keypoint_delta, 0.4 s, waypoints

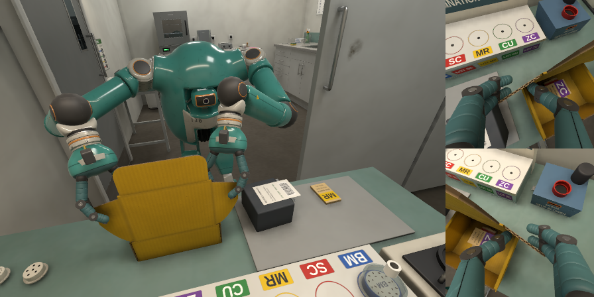R -251 329 317, 34 81 -47, -80 -2 -61, 24, tips 0 -21 145, 12 19 147, -12 21 147. L -15 330 369, -13 82 -56, -98 -1 21, 25, tips 0 21 146, 12 -20 146, -12 -21 147. Base. Camera 504, -3 51 86, 100 5 0

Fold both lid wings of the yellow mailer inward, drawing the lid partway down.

R521500520467498466463499493i500500500m500499500 L472500509545500484538500510t500500499i500501500m500503499 B500500500
